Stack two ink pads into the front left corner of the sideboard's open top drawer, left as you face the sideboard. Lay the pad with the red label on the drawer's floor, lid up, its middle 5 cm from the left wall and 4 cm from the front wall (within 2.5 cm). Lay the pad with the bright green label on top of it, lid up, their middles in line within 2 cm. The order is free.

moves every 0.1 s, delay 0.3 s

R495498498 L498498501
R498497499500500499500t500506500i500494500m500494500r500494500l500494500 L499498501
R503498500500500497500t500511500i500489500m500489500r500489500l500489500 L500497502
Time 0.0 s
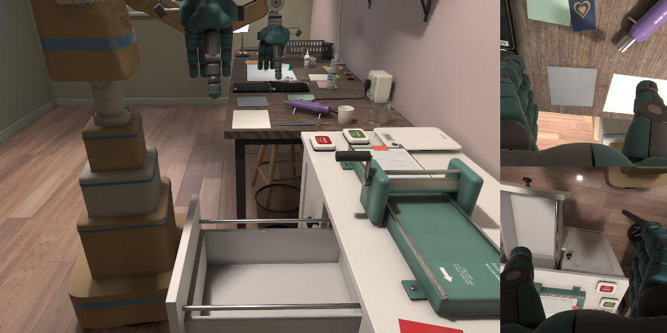C528 R479550454499600499485500599156t500404681i543593684m514593684r486593684l457593684e411476407 L527586633499600500515500401156t500597680i543407683m514407683r486407683l457407683e448544632

R513499503500501494500t500511500i500489500m500489500r500489500l500489500 L501494503
R524500507499501491500t500510499i500489500m500489500r500489500l500489500 L502492504
R533501510499501489500t500509499i500489500m500489500r500489500l500489500 L503490505
R540502513499501487500t500510499i500489499m500489499r500489499l500489499 L504489506
R544502516500502487500t500510499i500491499m500491499r500491499l500491499 L503487506
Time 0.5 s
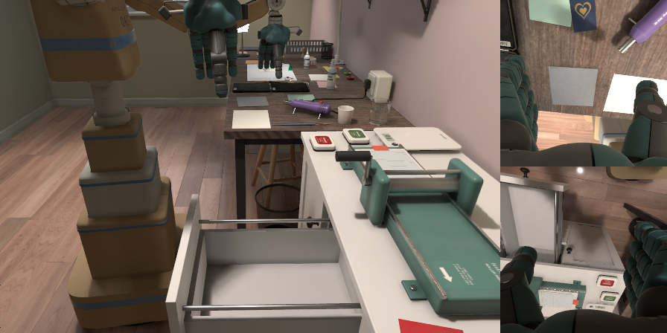C528 R486550456507600499486502599139t500415681i543580684m514580684r486580684l457580684e416496405 L528585634499600500515500401156t500597680i543407683m514407683r486407683l457407683e449542632

R544501518500502487500t500505500i500496500m500496500r500496500l500496500 L503487506
R543501519501501489500t500504500i500498500m500498500r500498500l500498500 L504488506
R542501521502501490500t500501500i500498500m500498500r500498500l500498500 L504487506
R542502524503501492500t500507501i500496500m500496500r500496500l500496500 L504487506
R542502525503501493500t500501500i500499500m500499500r500499500l500499500 L503488506
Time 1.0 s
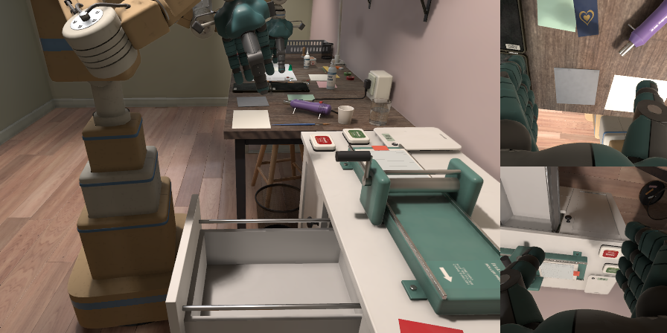C528 R510552464528596499489504599118t500426681i543569684m514569684r486569684l457569684e435529419 L531579637499600500515500401156t500597680i543407683m514407683r486407683l457407683e452537634

R541501527503500494500t500507500i500498500m500498500r500498500l500498500 L504487506
R540501528504500496500t500500499i500502500m500502500r500502500l500502500 L503487506
R539501530504500497500 L503487506
R537501532504500498500 L503488506
R537500534504500499500t500499500 L504487506
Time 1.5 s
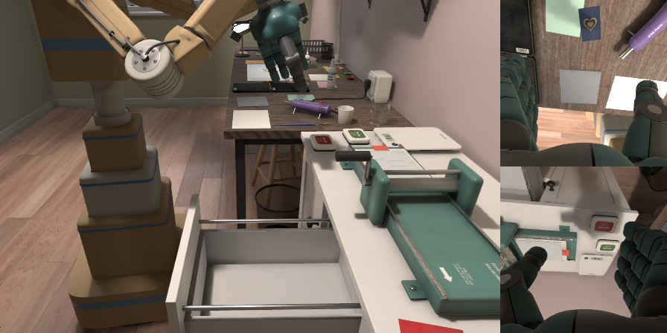C528 R534554477537593506490498600110t500430681i543567683m514567683r486567683l457567683e451543442 L535573640499600500515500401156t500597680i543407683m514407683r486407683l457407683e455530635

R536500534504501500500 L503488506
R536500535504501501500 L503487505
R535501535504500501500 L503487505
R535501535505500500500 L502488505
R535500536505500500500 L501489505
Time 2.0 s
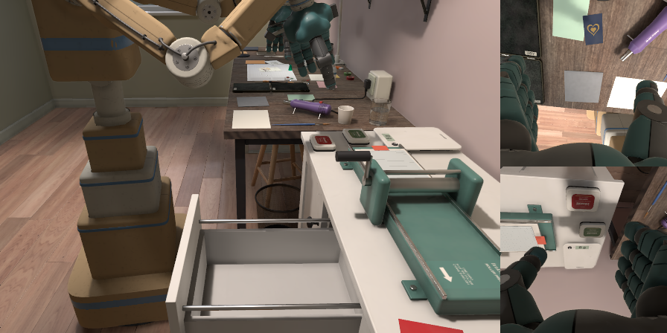C528 R555556494536593513491490599114t500429680i543568684m514568684r486568684l457568684e466542465 L538567643499600500515500401156t500597680i543407683m514407683r486407683l457407683e458522635

R533500536504500500500 L500491504
R533500538504501500500 L499493502
R530500535503501499500 L498496501
R526499530503500499500
R519499522 L496498499
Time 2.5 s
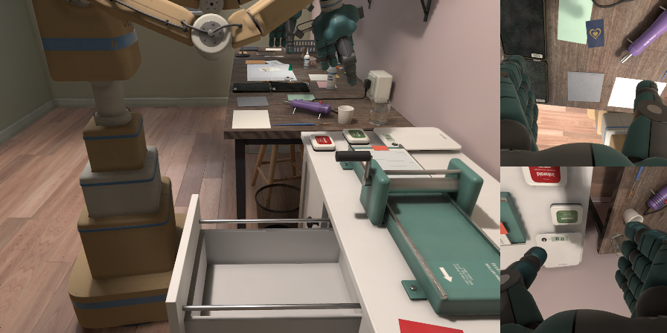C528 R575558514533592520492481598114t500429680i543568684m514568684r486568684l457568684e477528485 L540563646499600500515500401156t500597680i543407683m514407683r486407683l457407683e460515635

R511499514502500499500
R504499506
hold
R495498499
hold
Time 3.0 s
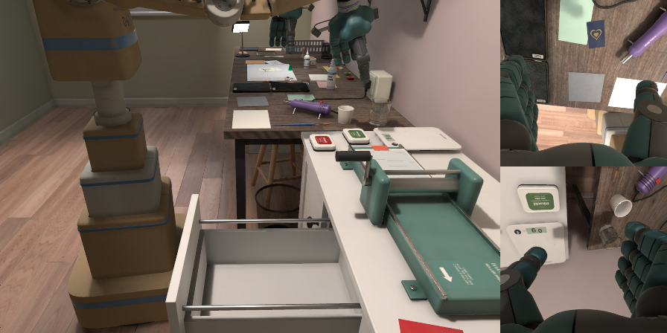C528 R586559525532592523493478597114t500429680i543568684m514568684r486568684l457568684e482510497 L541563646499600500515500401156t500597680i543407683m514407683r486407683l457407683e460515635

hold
R495500499 L496500499
R495506499e502496506 L496506499e504497496
R494513499e502506505 L496513498e505506496
R494521499e502513505 L496520499e504512496
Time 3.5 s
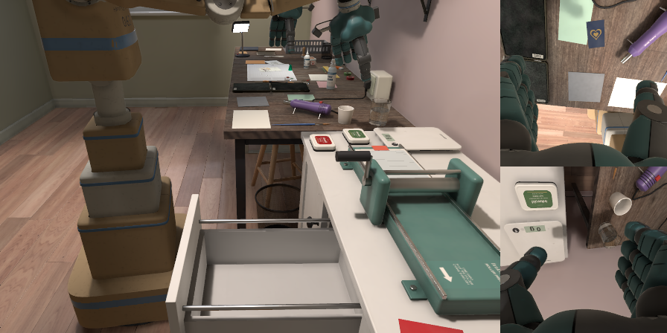C528 R586559525533592523493478597114t500429680i543568684m514568684r486568684l457568684e482511496 L541563646499600500515500401156t500597680i543407683m514407683r486407683l457407683e460515635

R496524499e502515505 L497524499e504514496
R495524499e502515505 L496524499e504515497
R494518499e503512505 L496518499e505512497
R495515500e503510505 L496516499e505510497
R495515499e503509505 L497515499e505509497
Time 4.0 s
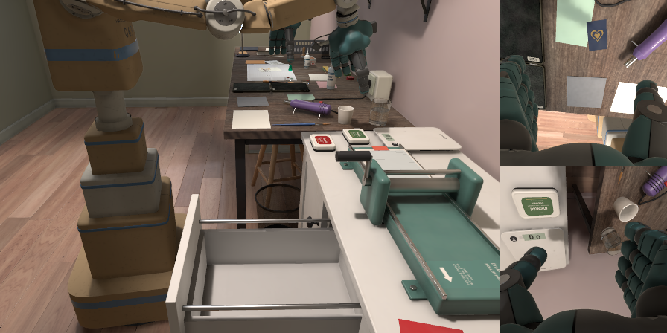C528 R586571524533592523493478597114t500429680i543568684m514568684r486568684l457568684e482524496 L540575646499600500515500401156t500597680i543407683m514407683r486407683l457407683e460527635

R495515499e504510505 L497516499e506509497
R496517499e504511505 L497517499e506511497
R496518499e504512505 L497517499e505512497
R496517499e504513504 L497517499e505513497
R496516500e504513504 L497516499e505513498
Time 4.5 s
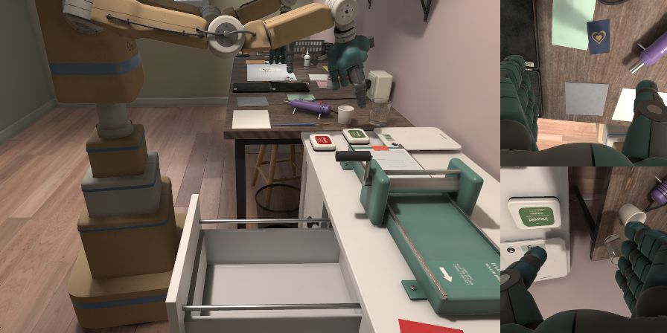C528 R586581525533592523493478597114t500429680i543568684m514568684r486568684l457568684e482536495 L540585646499600500515500401156t500597680i543407683m514407683r486407683l457407683e460539636

R496516500e504513504 L497516499e505513498
R496511499e505511504 L497512499e506512498
R496505499e505505504 L497505499e506506498
R497499499
L498496500
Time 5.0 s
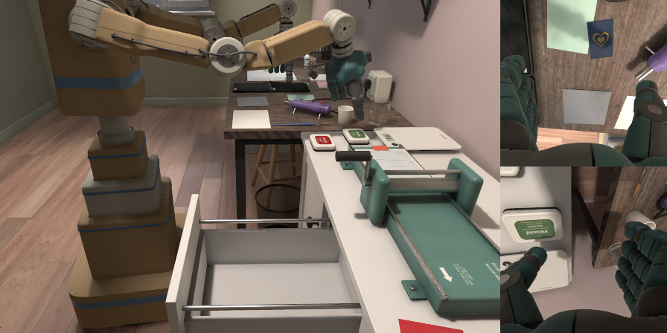C528 R586590525533592523493478597114t500429680i543568684m514568684r486568684l457568684e483549494 L540595646499600500515500401156t500597680i543407683m514407683r486407683l457407683e460551637

hold
hold
hold
R497500500
R497502500
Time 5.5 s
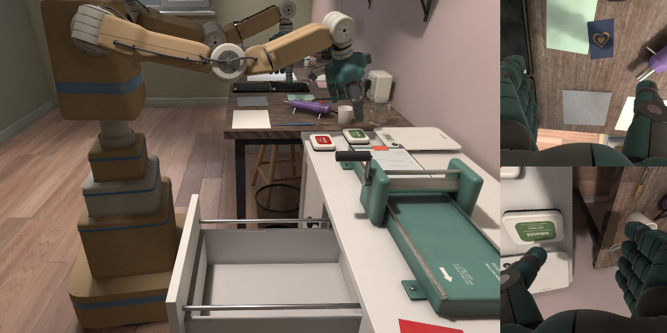C528 R586590524533591523492478597114t500429680i543568684m514568684r486568684l457568684e484550494 L540594646499600500515500401156t500597680i543407683m514407683r486407683l457407683e461552637

R497505499500500501500
R497508498499500502500
R498509499499500503500 L497499499
R498511499499500503500
R496510498499500503500
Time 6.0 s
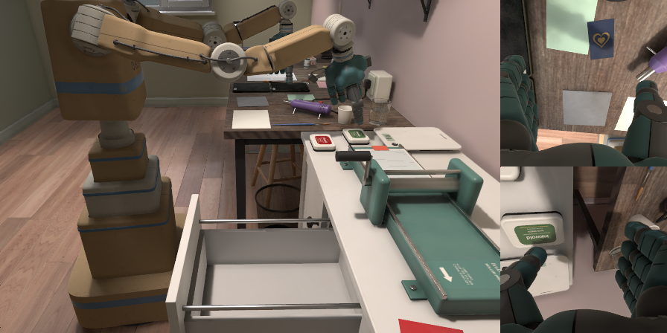C528 R586593524531592523493478597114t500429680i543568684m514568684r486568684l457568684e484549495 L540595646499600500515500401156t500597680i543407683m514407683r486407683l457407683e461552637

R494509498
R493504499500500501500
R500489504500499497500e503450519
R491498499499500500500e502458516
hold
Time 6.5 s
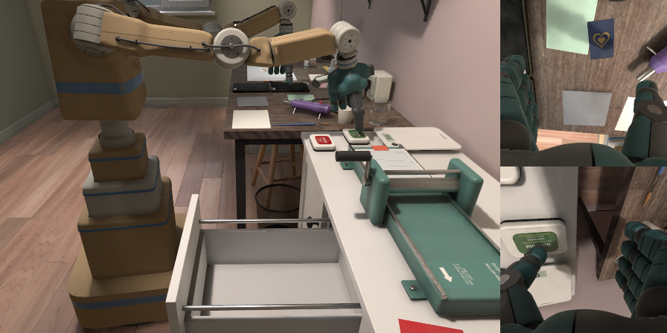C528 R587600524526594522494479598114t500429680i543568684m514568684r486568684l457568684e486539499 L540595646499600500515500401156t500597680i543407683m514407683r486407683l457407683e461553637

hold
R491497498
hold
hold
hold
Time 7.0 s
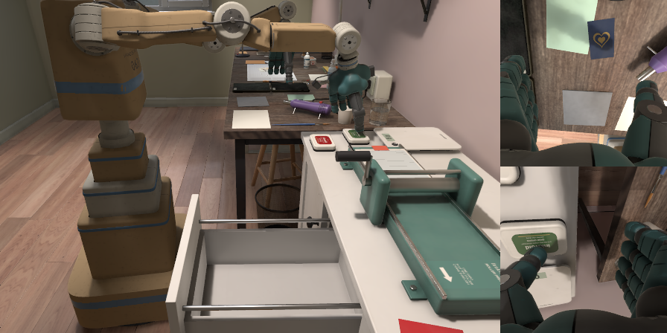C528 R587600524526594521494479598114t500429680i543568683m514568683r486568683l457568683e486525504 L540595646499600500515500401156t500597680i543407683m514407683r486407683l457407683e461552637

R490499498
R490500498501500500500
R491500499
R487507496
R491501499500500500500
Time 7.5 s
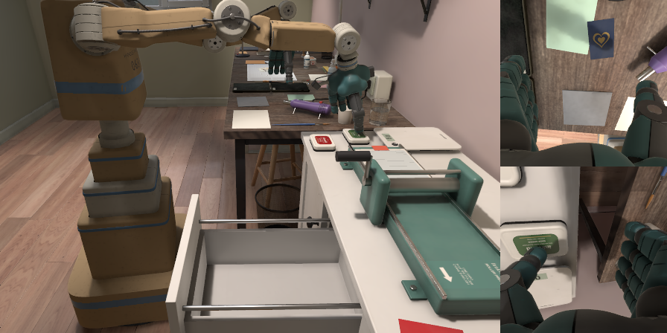C528 R588598525527594522493479597114t500429680i543568683m514568683r486568683l457568683e486523505 L540595646499600500515500401156t500597680i543407683m514407683r486407683l457407683e461552637

hold
R490500499
R489500500
R488500501501500501500
hold
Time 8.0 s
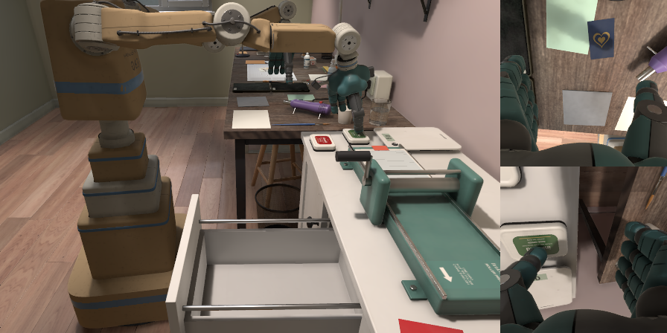C528 R587600524526594521494480598114t500429680i543568683m514568683r486568683l457568683e486525504 L540595646499600500515500401156t500597680i543407683m514407683r486407683l457407683e461552637

hold
hold
Rt500499500
R493500499501500499500
hold
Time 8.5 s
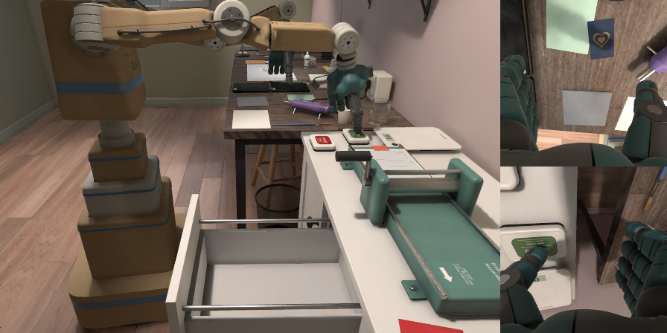C528 R586600525525595521494480598113t500429680i543568683m514568683r486568683l457568683e486525505 L540595646499600500515500401156t500597680i543407683m514407683r486407683l457407683e461552637

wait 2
R481520492501502505500e499554483
R490500502502500499500
R487499505
R486499508
R482499507
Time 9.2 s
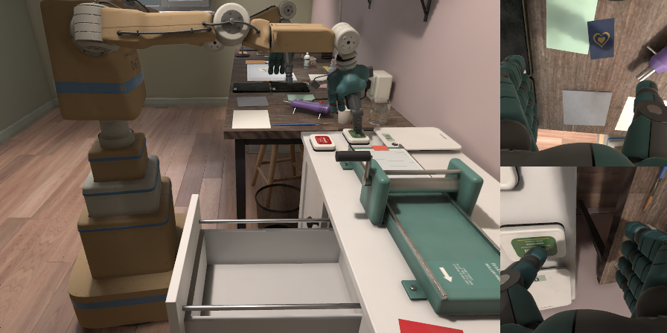C528 R585601524524595519495482598113t500430680i543568683m514568683r486568683l457568683e485541500 L540595646499600500515500401156t500597680i543407683m514407683r486407683l457407683e461552637

R481500509
R483500509502500500500
R485500509
R487500507t500501500
R489500505
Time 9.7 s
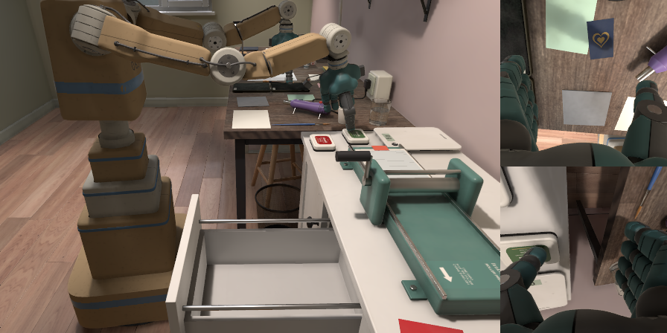C528 R580600529527594521494480598115t500428680i543568683m514568683r486568683l457568683e481557497 L540595646499600500515500401156t500597680i543407683m514407683r486407683l457407683e461552637

R493500503
hold
hold
hold
R498496500499500500500t500502501
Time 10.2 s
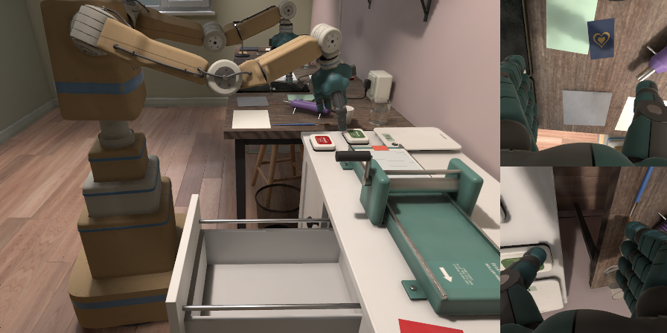C528 R575601532527594521494480598115t500428680i543568683m514568683r486568683l457568683e480561497 L540595646499600500515500401156t500597680i543407683m514407683r486407683l457407683e461552637

R498494499498499499500
R501492496497498497500t500501500
R506492492497497495500
R514494488498498494500t500499500
R520497485499499493500t500499500
R523498483499500492500
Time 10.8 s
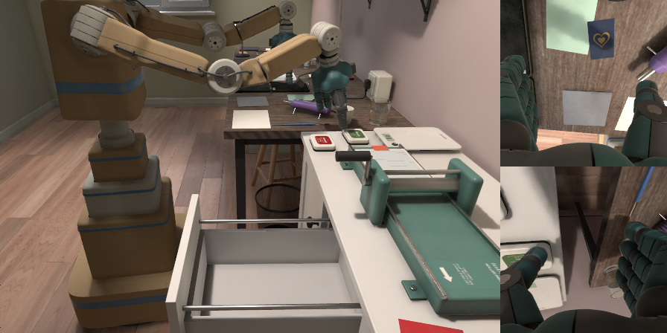C528 R576599531529594518491483598113t500429681i543568683m514568683r486568683l457568683e480561497 L540595646499600500515500401156t500597680i543407683m514407683r486407683l457407683e461552637

R523498483500501491500
R522498483500501491500
R520500484500500492500
R515502488500500494500
R509506493500500495500
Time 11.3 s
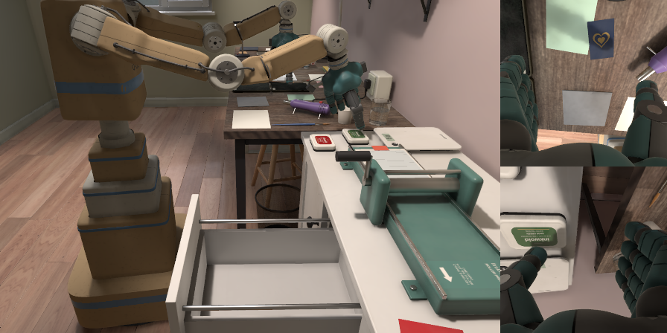C528 R589598523541590517488487598114t500429681i543568683m514568683r486568683l457568683e482556495 L540595646499600500515500401156t500597680i543407683m514407683r486407683l457407683e461552637

R504508497
R500509499
R497506500
R494505501
R492502503500500500500
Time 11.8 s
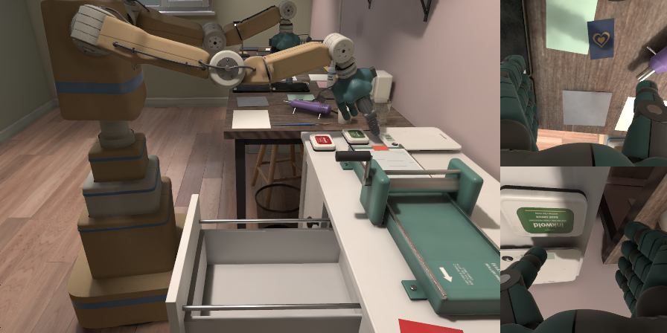C528 R597602518547586517487488598114t500429681i543568683m514568683r486568683l457568683e482554494 L540595646499600500515500401156t500597680i543407683m514407683r486407683l457407683e461552637

R489499505500500502500
R487498507500500504500
R486498508500500504500
R485497508500500504500
R485498507500500505500 L497498499
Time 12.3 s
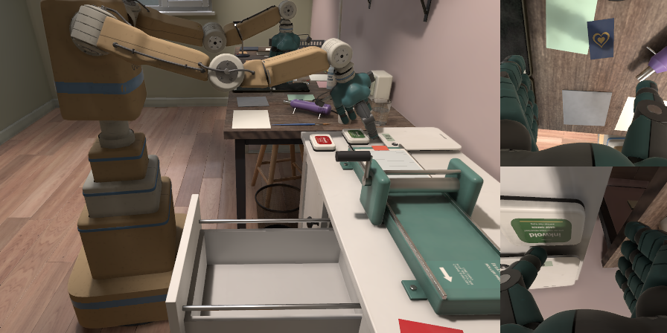C528 R594605520546587517487488598114t500429681i543568683m514568683r486568683l457568683e482557495 L540595646499600500515500401156t500597680i543407683m514407683r486407683l457407683e461552637

R486498508501500505500
R486497508501500505500
R488498505
R492497503500500502500
hold
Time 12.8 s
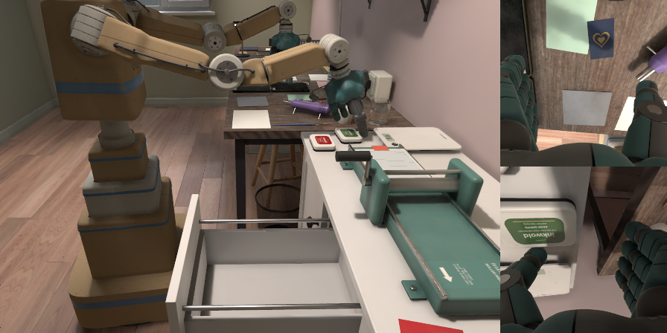C528 R588605525538591517488486598114t500429681i543568683m514568683r486568683l457568683e481557497 L540595646499600500515500401156t500597680i543407683m514407683r486407683l457407683e461553637

hold
hold
R497498499
hold
R495497499
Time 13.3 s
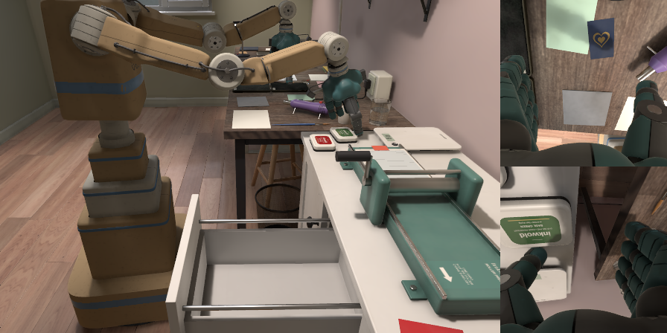C528 R586604526536592517489486598114t500429681i543568683m514568683r486568683l457568683e481557498 L540595646499600500515500401156t500597680i543407683m514407683r486407683l457407683e461553637

hold
hold
R497498499
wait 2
R497496498
R497494497
R497491495500500501500
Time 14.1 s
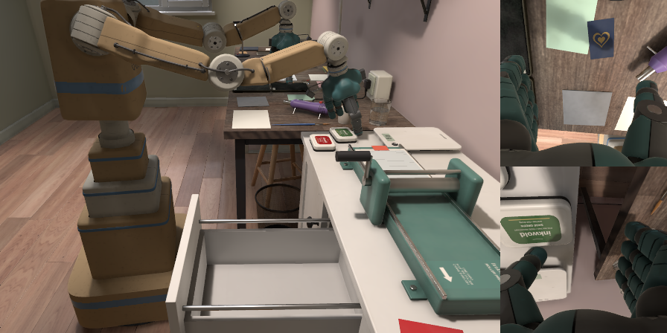C528 R586604526536592517489486598114t500429681i543568683m514568683r486568683l457568683e481558497 L540595646499600500515500401156t500597680i543407683m514407683r486407683l457407683e461553637

R495489492499500502500
R491490487497500503500
R488493481495500505500
R485498477493499507500
R483501476493499508500
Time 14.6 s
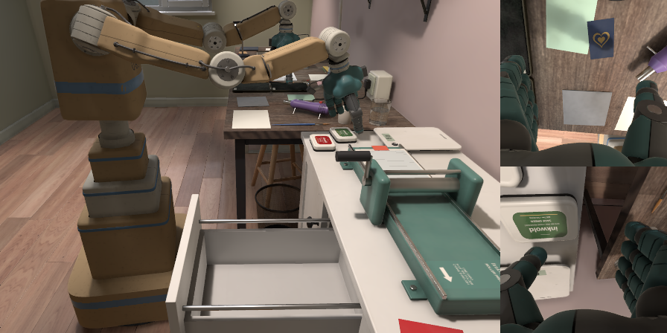C528 R585601523533593515489488599114t500429681i543568683m514568683r486568683l457568683e482556496 L540595646499600500515500401156t500597680i543407683m514407683r486407683l457407683e461553637

R484505480493500508500
R487507485494500507500
R491509492495500505500
R494509497497501503500
R495508500
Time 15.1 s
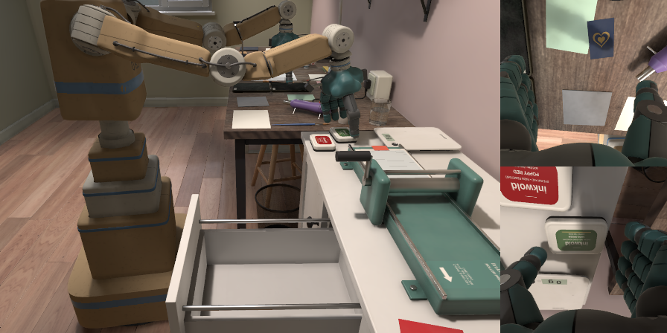C528 R578603512520598504489498599114t500429681i543568683m514568683r486568683l457568683e483552495 L540595646499600500515500401156t500597680i543407683m514407683r486407683l457407683e461553637

R495506501t500501500i500498500m500498500r500498500l500498500
R495504502500500500500t500507500i500493500m500493500r500493500l500493500
R495501504t500511500i500488500m500488500r500488500l500488500
R495498505t500511500i500489500m500489500r500489500l500489500
R494498505t500505500i500498500m500498500r500498500l500498500
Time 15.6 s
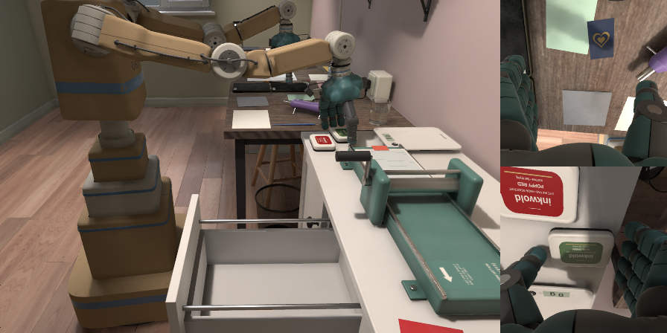C528 R578608512517599502490500599111t500430681i543566683m514566683r486566683l457566683e484550497 L540595646499600500515500401156t500597680i543407683m514407683r486407683l457407683e461553637

R494498504t500516499i500494500m500494500r500494500l500494500
R494498502t500526498i500490500m500490500r500490500l500490500
Rt500527498i500489500m500488500r500488500l500489500
R495498500i500487499m500486499r500486499l500487499
Rt500520499i500489500m500489500r500489500l500489500
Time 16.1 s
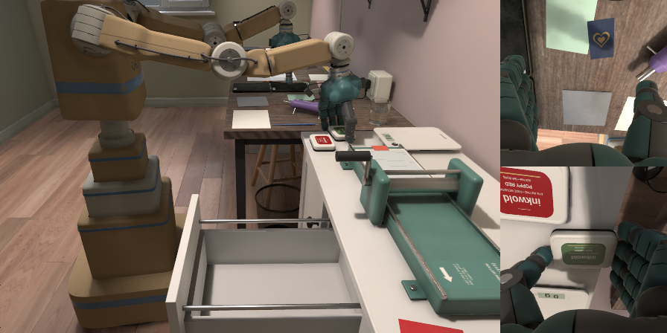C528 R577608514517599502490500599091t500441680i543558684m514558684r486558684l457558684e483550499 L540595646499600500515500401156t500597680i543407683m514407683r486407683l457407683e461553637

Rt500516499i500491500m500491500r500491500l500491500
Rt500514500i500493500m500492500r500492500l500493500
Rt500512500m500493500r500493500
Rt500512500
Ri500494500l500494500
hold
R494497499
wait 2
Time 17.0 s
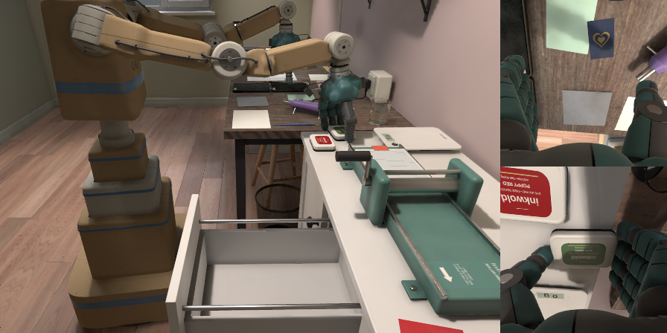C528 R577608515517599502490500599091t500440680i543557684m514557684r486557684l457557684e484550499 L540595646499600500515500401156t500597680i543407683m514407683r486407683l457407683e461553637

hold
R495495499
R495492499
R495488499
R494485497
R490484493500501500500
